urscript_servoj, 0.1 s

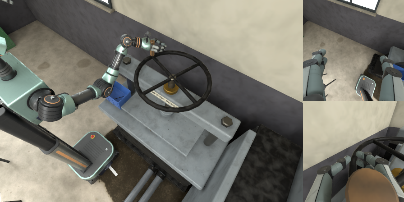R joints 55 -3 77 -45 -71 123, 769 -360 544, 71 -64 -29, -67 -75 -1, 12, tips 0 -15 146, 12 14 147, -12 14 147. L joints 52 126 113 -67 97 -54, 298 489 742, 57 29 -77, 41 -91 -4, 126, tips 0 75 145, 12 -74 147, -12 -74 147. Torso joints 892. Camera 66 -825 1247, 41 33 -85, 62 -78 0
servoj([0.9618, -0.0521, 1.3371, -0.7941, -1.2360, 2.1426]) # right
rq_move(231) # right
set_thumb([0.000, -0.015, 0.146]) # right
set_index([0.012, 0.014, 0.147]) # right
set_middle([-0.012, 0.014, 0.147]) # right
servoj([0.9087, 2.2063, 1.9798, -1.1635, 1.6866, -0.9504]) # left
rq_move(0) # left
set_thumb([0.000, 0.075, 0.145]) # left
set_index([0.012, -0.074, 0.147]) # left
set_middle([-0.012, -0.074, 0.147]) # left
set_torso([0.892])

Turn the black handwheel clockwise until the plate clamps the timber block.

servoj([0.9882, -0.0406, 1.3005, -0.7757, -1.2539, 2.1397]) # right
rq_move(222) # right
set_thumb([0.000, -0.019, 0.146]) # right
set_index([0.012, 0.017, 0.147]) # right
set_middle([-0.012, 0.018, 0.147]) # right
servoj([0.8933, 2.2207, 1.9805, -1.1553, 1.6686, -0.9495]) # left
